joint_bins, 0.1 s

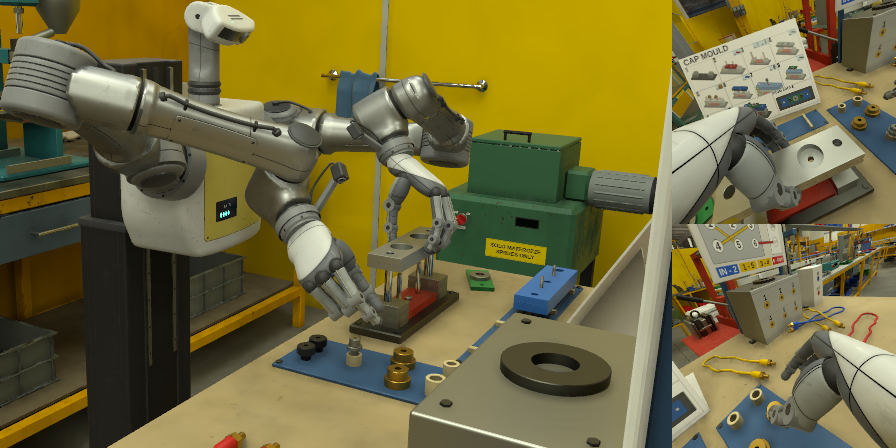R joints 119 96 -122 124 -133 65 -27, 596 -432 107, 67 21 -71, 30 -96 -1, 23, tips 14 23 134, 16 79 135, 7 47 80, -11 43 71. L joints 87 25 -52 100 -123 90 -95, 550 -152 129, -3 -30 -95, -100 10 0, 52, tips 13 -16 134, 25 -84 135, 7 -85 135, -11 -85 131. Torso joints 566. Base. Camera 963 -1408 484, -39 89 -24, 91 41 3

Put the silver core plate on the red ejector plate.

128 128 128 128 128 128 128 57 128 128 128 128 128 128 128 128 128 128 128 128 127 128 127 128 127 128 128 91 128 128 128 128 128 128 128 128 128 128 128 128 128 128 128 128
